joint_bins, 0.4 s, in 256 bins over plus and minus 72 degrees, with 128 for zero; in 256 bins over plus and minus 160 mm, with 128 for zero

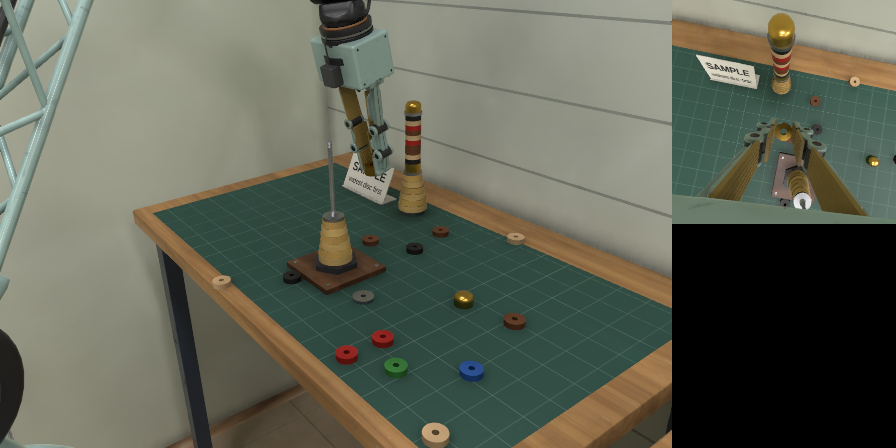R joints 63 32 99 -8 37 29, 385 -759 959, 2 -22 -97, -100 -6 -1, 31. Torso joints 8. Camera -501 -74 1343, 75 -50 -42, -57 -82 -4

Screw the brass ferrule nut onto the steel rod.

128 114 135 129 135 128 30 128
